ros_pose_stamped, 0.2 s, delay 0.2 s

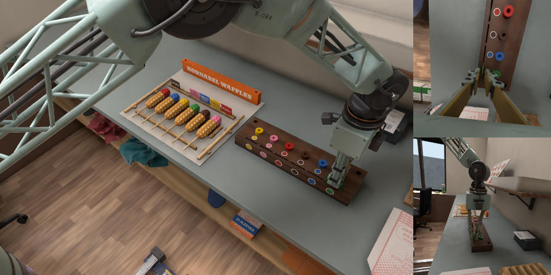R 858 -483 861, 0 0 -100, 100 1 0, 15. Camera 252 -576 1622, 48 47 -74, 65 -76 -7
pose: {position: {x: 0.8576, y: -0.4833, z: 0.8609}, orientation: {x: -0.705, y: -0.709, z: 0.000, w: 0.001}}
gripper: {position: 0.0150}

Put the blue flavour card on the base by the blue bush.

pose: {position: {x: 0.8621, y: -0.4503, z: 0.9057}, orientation: {x: -0.705, y: -0.709, z: -0.001, w: 0.001}}
